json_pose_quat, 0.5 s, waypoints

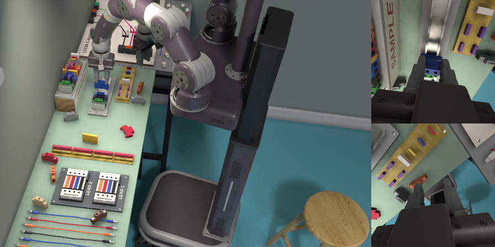R 345 -185 123, 0 0 -100, -34 -94 0, 37. L 463 -25 106, 0 0 -100, -98 -21 0, 29. Base. Camera -127 1296 1378, 12 -69 -72, -95 -28 11
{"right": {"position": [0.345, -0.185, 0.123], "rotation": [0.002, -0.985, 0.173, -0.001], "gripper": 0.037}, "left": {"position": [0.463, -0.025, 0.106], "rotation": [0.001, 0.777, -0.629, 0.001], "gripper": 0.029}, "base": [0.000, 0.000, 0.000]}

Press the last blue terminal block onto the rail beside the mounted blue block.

{"right": {"position": [0.346, -0.185, 0.123]}, "left": {"position": [0.463, -0.024, 0.071], "rotation": [0.000, 0.777, -0.630, 0.002], "gripper": 0.000}}
